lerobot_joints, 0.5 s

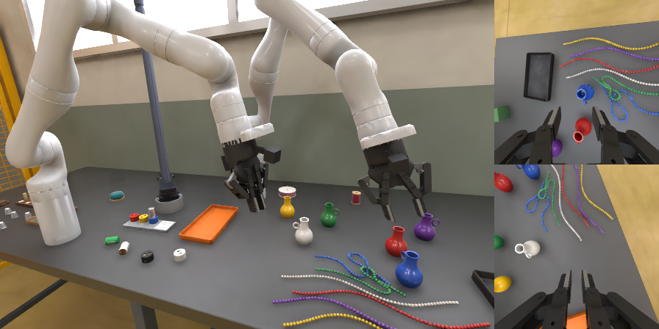R joints 54 40 -3 76 8 49 147, 434 181 171, 20 17 -96, 47 -88 -6, 15. L joints 0 27 17 108 -19 23 -112, 589 445 162, 40 10 -91, -55 -77 -32, 46. Camera 883 -5 397, -90 34 -28, 36 93 -5
{"right_j1.pos": 54.1, "right_j2.pos": 40.3, "right_j3.pos": -2.8, "right_j4.pos": 76.0, "right_j5.pos": 7.8, "right_j6.pos": 49.0, "right_j7.pos": 147.1, "right_grip.pos": 17, "left_j1.pos": -0.1, "left_j2.pos": 27.0, "left_j3.pos": 16.6, "left_j4.pos": 107.7, "left_j5.pos": -19.3, "left_j6.pos": 23.0, "left_j7.pos": -112.3, "left_grip.pos": 54}

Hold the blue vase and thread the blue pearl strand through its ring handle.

{"right_j1.pos": 59.8, "right_j2.pos": 53.0, "right_j3.pos": -1.3, "right_j4.pos": 58.6, "right_j5.pos": 11.1, "right_j6.pos": 47.8, "right_j7.pos": 151.8, "right_grip.pos": 17, "left_j1.pos": -26.3, "left_j2.pos": 29.8, "left_j3.pos": -2.6, "left_j4.pos": 107.4, "left_j5.pos": -40.7, "left_j6.pos": 26.8, "left_j7.pos": -97.2, "left_grip.pos": 54}
